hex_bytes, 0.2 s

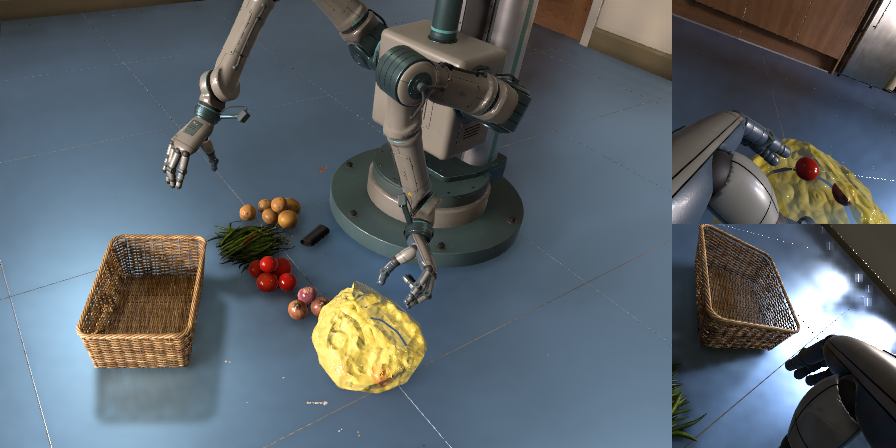R -287 754 1175, 0 100 0, -63 0 -78, 93, tips 15 -10 122, 21 103 119, 4 105 123, -13 105 119, -28 101 98. L 181 817 876, -65 51 -57, -66 0 75, 62, tips 15 -9 122, 23 -86 123, 6 -86 123, -9 -31 78, -18 -32 70. Camera 926, 4 60 80, 100 -7 0

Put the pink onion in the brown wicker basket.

80080080080080080000080080080080080080080080080080080080080080080081A8248A18727867C555A7FF7F280080080080080080E800800800800800800800
